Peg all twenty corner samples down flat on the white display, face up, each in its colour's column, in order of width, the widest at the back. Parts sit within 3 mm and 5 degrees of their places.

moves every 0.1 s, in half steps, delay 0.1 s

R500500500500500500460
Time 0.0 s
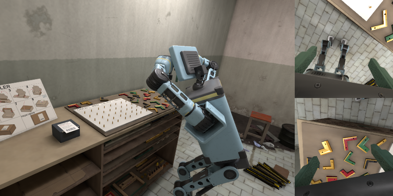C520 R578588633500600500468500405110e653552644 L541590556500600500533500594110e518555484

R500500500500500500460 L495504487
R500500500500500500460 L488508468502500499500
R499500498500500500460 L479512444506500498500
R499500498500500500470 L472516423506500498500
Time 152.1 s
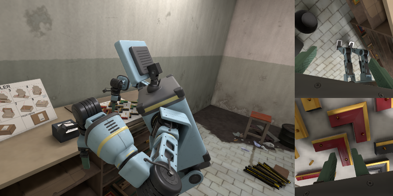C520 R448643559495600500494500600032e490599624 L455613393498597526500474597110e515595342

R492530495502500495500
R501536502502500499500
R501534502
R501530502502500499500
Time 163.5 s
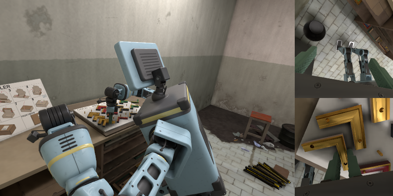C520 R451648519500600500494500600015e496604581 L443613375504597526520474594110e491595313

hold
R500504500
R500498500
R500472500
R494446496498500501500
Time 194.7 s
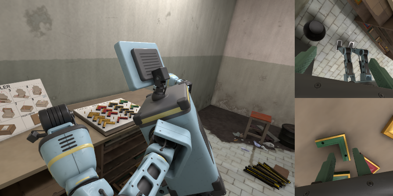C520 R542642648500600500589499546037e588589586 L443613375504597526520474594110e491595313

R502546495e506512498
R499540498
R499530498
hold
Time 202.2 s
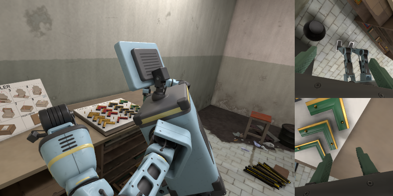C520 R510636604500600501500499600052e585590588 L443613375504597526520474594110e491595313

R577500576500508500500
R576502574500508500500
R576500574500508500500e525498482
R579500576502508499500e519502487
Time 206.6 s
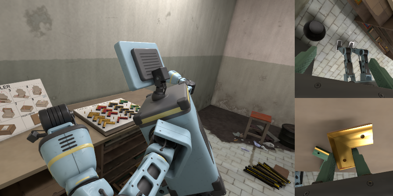C520 R545631643501600501545499590035e592588583 L443613375504597526520474595110e491595313

R408500435498522501500
R409500437499520503500
R411502437498520501500e465512521
R410500435500520500500e458514524
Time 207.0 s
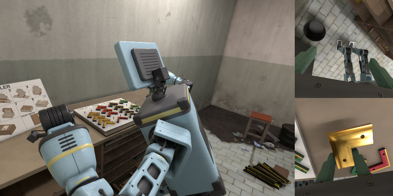C520 R522631627501600501559499580035e588587586 L443613375504597526520474595110e491595313

R408500435500522500500e450518527
R411500437500522500500
R408500435498520501500
R408502435498520501500
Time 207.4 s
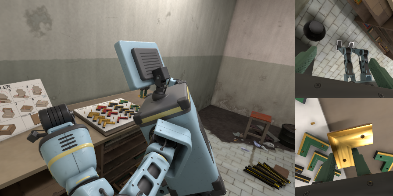C520 R503631613501600501571499570035e577591592 L443613375504597526520474594110e491594313

R411502437500522500500
R411500437500522500500
R411500437501520502500
R411500437501520502500
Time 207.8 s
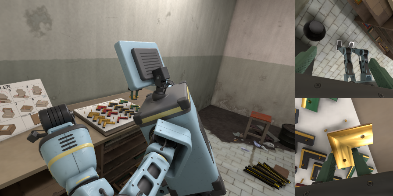C520 R483631599501600500581499558035e559596597 L443613375504597526520474595110e491594313

R411500437500522500500
R409500437500522500500
R411500437500520500500
R410500435500520500500e401504481
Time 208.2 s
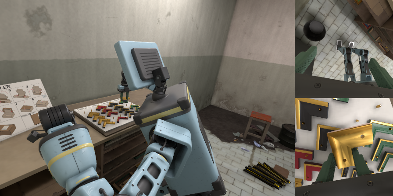C520 R463631585500600500590499544035e537603597 L443613375504597526520474595110e491594313

R408500435500520500500e411482477
R411500437501520502500e418472473
R411502437501520502500e417470466
R408506435501520502500e415476459
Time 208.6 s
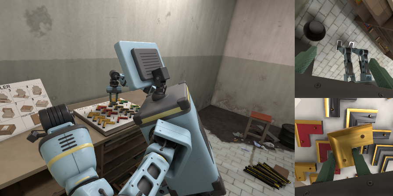C520 R444631571501600500595499530035e516601592 L443613375504597526520474594110e491594313

R411512437500520500500e419490453
R414516438498520501500
R414522440500520500500
R420520444501518502500
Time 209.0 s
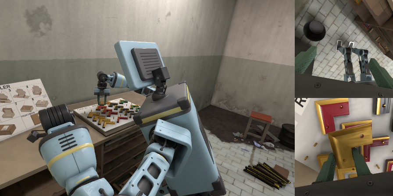C520 R424634558501600500599499515035e498597581 L443613375504597526520474595110e491594313

R437512455501514502500
R459504470501510502500
R480500486
hold
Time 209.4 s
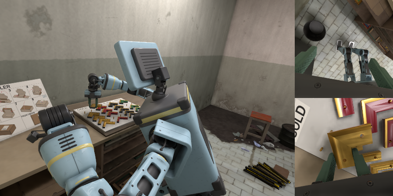C520 R413636550501600500600499506035e485598570 L442613375504597526520474594110e491594313

hold
hold
R482504502502500499500
R460510506506500500500
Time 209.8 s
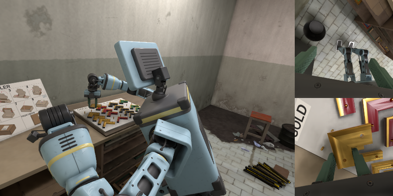C520 R412636549500600500600500506035e485597570 L443613375504597526520474594110e491594313

R441518507509500501500
R435522509511500500500
R451526507509500501500
R472526504505500502500
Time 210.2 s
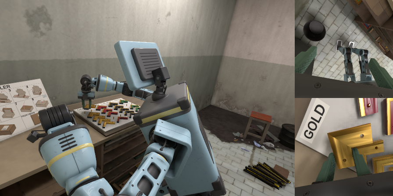C520 R401640551501600506600499506035e476596558 L443613375504597526520474595110e491594313

R487522505
R497514503
R500514500
R500516500
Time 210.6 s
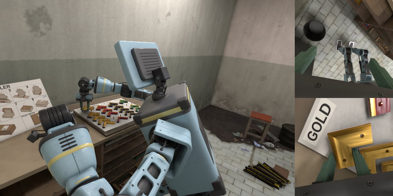C520 R397645552500600508600500506035e474598554 L443613375504597526520474594110e491594313

R500518500
R500518500
R500526500
R500532500498500501510
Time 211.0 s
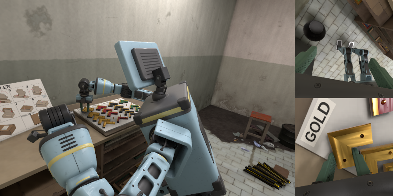C520 R397648551499600508600500506035e474599554 L443613375504597526520474594110e491594313

R500526500500500500507
R500512500500500500500
hold
R498500501
R498474501
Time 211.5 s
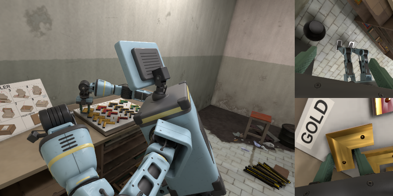C520 R397651551499600508600500506042e474601555 L443613375504597526520474594110e491594313

R499448503500500500500
R498456513493500498500
R499488526485500499500
R499518522487500500500
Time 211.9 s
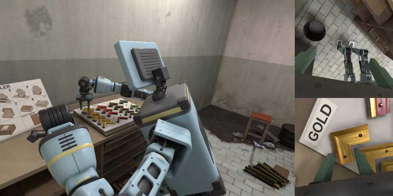C520 R397643553500600506600500506042e473597554 L443613375504597526520474594110e491594313

R499530509
R497534499499500503500
R497534499499500504500
R497536499
